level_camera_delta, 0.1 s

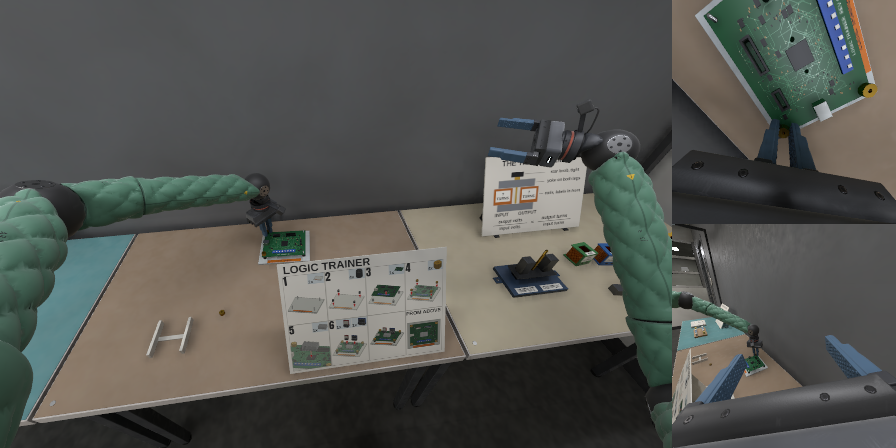R 396 290 630, -87 7 49, 47 -23 85, 110. L -265 726 752, 0 100 0, -61 0 -79, 15. Base. Camera 767, 0 68 74, 100 0 0

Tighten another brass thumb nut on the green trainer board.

R500500500500500500500 L499500499500550500485 B500500500
